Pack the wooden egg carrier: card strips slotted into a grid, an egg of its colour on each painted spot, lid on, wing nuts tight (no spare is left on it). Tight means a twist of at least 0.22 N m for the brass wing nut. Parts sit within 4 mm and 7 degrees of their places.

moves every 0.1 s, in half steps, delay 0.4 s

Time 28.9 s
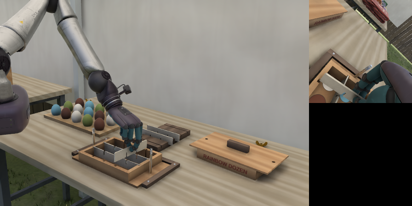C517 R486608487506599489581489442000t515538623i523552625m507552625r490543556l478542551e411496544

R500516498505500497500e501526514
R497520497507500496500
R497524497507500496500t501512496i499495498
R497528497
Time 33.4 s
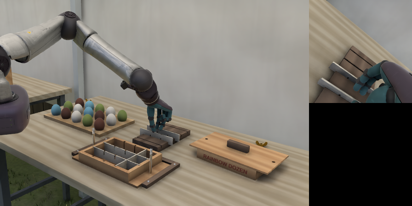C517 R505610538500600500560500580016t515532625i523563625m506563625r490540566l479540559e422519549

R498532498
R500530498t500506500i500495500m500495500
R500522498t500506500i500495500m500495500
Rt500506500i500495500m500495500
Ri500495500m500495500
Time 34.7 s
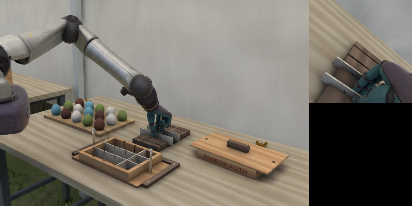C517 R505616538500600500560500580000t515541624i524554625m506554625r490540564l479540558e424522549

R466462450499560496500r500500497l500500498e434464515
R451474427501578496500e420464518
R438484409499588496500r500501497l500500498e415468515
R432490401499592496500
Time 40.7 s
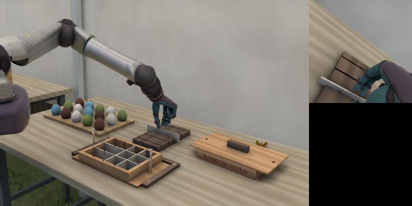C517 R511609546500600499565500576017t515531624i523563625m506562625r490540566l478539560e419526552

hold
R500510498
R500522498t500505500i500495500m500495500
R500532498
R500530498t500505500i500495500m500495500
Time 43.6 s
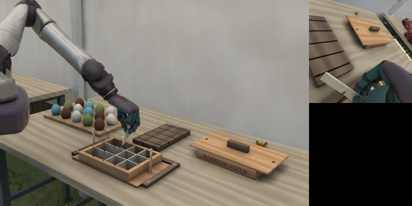C517 R478605514503600496598496481000t515540624i523553625m507553625r490542556l478541551e384506554

R468512466496536501500
R477514479498528500500
hold
hold
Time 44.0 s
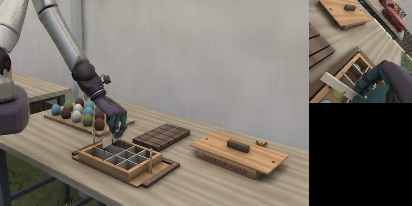C517 R470605506503600494590494456000t515540624i523553625m507553625r490543556l478542551e396482537

hold
R499500496
hold
R499502496
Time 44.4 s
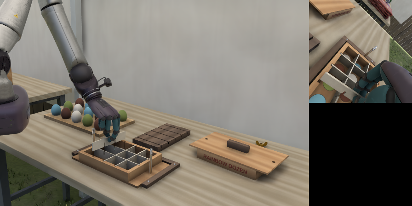C517 R466606502502600492581494441000t515540624i523553625m507553625r490543556l478542551e403478531

R497508497498498498500
R498514498
R498516498
R500516500
R502514500
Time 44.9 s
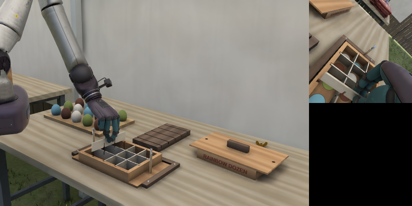C517 R465607502502600492580494441000t515540624i523553625m507553625r490543556l478542551e403478532

R502514502502500498500
R500514500503500495500
R497518497507500494500
R497522495
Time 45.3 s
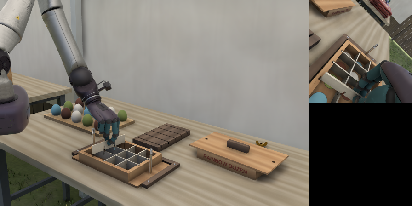C517 R465609502503600491581493442000t515540624i523553625m507553625r490543556l478542551e402482535

R497526495505500497500
R499528496
R499524496
hold
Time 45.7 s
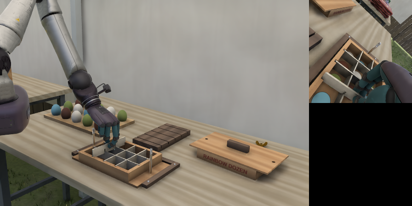C517 R466613502505600493581492441000t515540624i523553625m507553625r490543556l478542551e400487541

R499506496
hold
hold
hold
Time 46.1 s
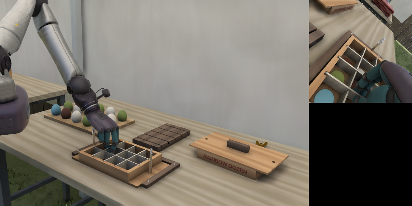C517 R465617502506600495581492441000t515540624i523553625m507553625r490543556l478542551e392500550

hold
hold
hold
R497502497
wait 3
R500500498t502511496i499494498
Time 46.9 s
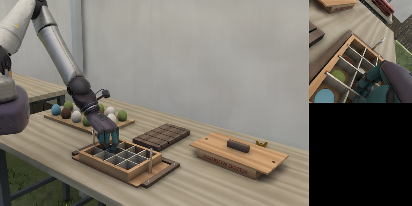C517 R465617502506600495581492441000t515540624i523553625m507553625r490543556l478542551e391502551

R500498498t501505499i500498499m499497499
R500496498t500499500i500501500m500501500
R500492498t500497500i500503500m500503500
R500476498502498500500t500496500i500505500m501505500
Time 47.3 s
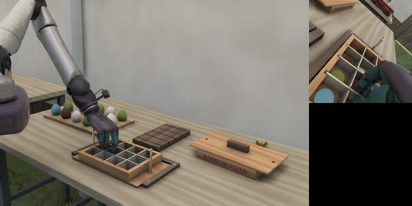C517 R465618502506600495581492441000t515540624i523553625m507553625r490543556l478542551e390503552

R499460496502494500500t500492500i500508500m500508500r500498504l500499503
R497452497500484500500t500494500
R496452501500472500500i500504500m499504500r500498507l501498506
R495454507500464502500r500500504l501499503
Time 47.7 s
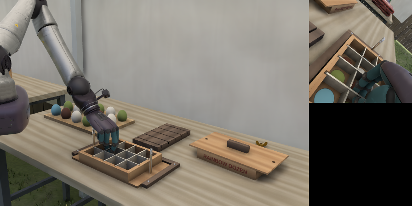C517 R465617502506600495581492441002t515538624i523555626m507555625r490543556l478542551e391501551

R495452515502456500500r500500504l500500502
R494448526502442502500r500500502l500500502
R490446537502428502500r500500502
R483448553502418502500r500500502
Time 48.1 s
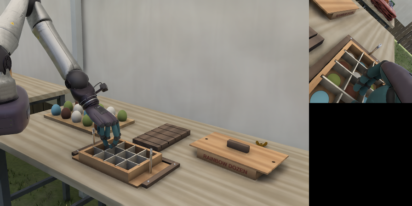C517 R465611501506600496584493446016t515532624i523562625m507562625r490541559l478541553e382502552

R480456564502414502500l500500502
R476466573500414502500r500499501
R475474578500414502500r500499501
R471482587501414504500
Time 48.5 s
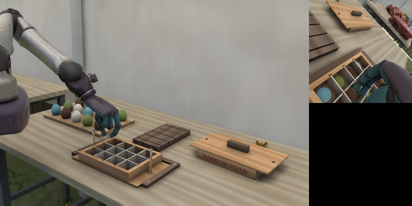C517 R464602506506600498597494476017t515531624i523563625m506562625r490541564l478540557e366520556

R470490591501412504500t500493500i500507500m500507500
R467496598499412504500t500483500i500517500m500517500l501499500
R465502600498414502500m500516500e509504502
R466506602498414502500e507508505
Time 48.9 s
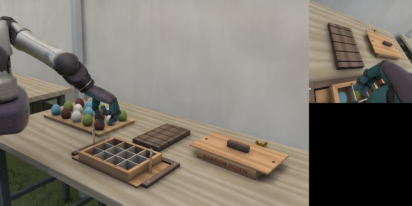C517 R460596518505600501597495526017t515531624i523563625m506562625r490540566l478540559e362525556

R466510602499414504500e517508504
R467516598499414504500e522514507
R471522589499416504500
R474534574498418502500
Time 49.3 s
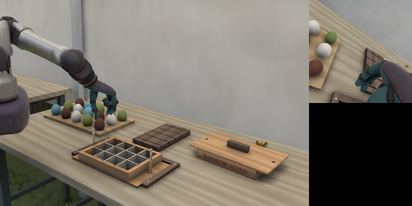C517 R455594534503600502572497570043t515518624i523576626m506576625r490540566l479539559e363525556

R478542558498426502500
R486544536498438502500e537536510
R492538520500454502500
R497524507
